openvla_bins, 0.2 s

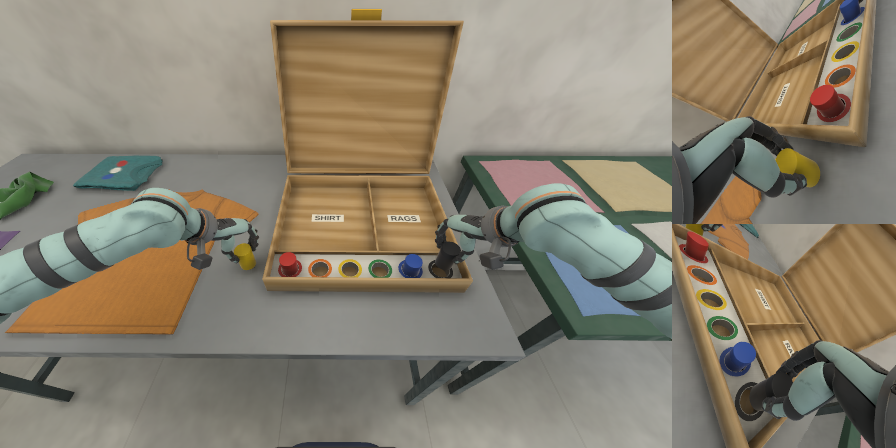R 232 54 515, 0 69 72, -42 -66 63, 31, tips 13 16 104, 17 59 106, 4 60 105. L -203 61 557, 0 69 73, -59 59 -56, 30, tips 13 -15 104, 19 -57 105, 4 -58 105. Base. Head 0 35. Camera 506, 0 -69 -73

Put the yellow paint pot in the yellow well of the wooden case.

128 128 128 128 128 128 49 128 128 128 128 128 128 128 128 128 128 118 118 128 128 128 47 128 128 128 128 128 128 128 128 128 128 128 128 128 128
